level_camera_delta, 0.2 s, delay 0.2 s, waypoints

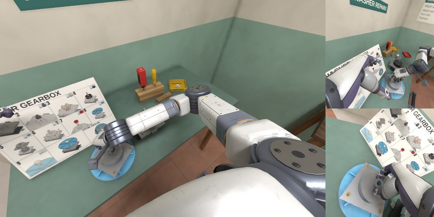R -240 530 226, 0 100 0, -92 0 39, 28, tips 15 24 124, 24 67 125, 6 68 125, -10 42 56, -22 41 51. L -448 271 168, 74 68 2, -3 7 -100, 96, tips 15 12 123, 21 -106 124, 4 -106 125, -13 -107 122, -28 -104 102. Base. Head -28 48. Camera 599, 0 74 67, 100 0 0

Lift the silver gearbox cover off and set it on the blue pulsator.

R510470510500499500518t500493500i500508500m500508500r500499507l500498506 L499500500501500500500t500500500 B500500501 E501500
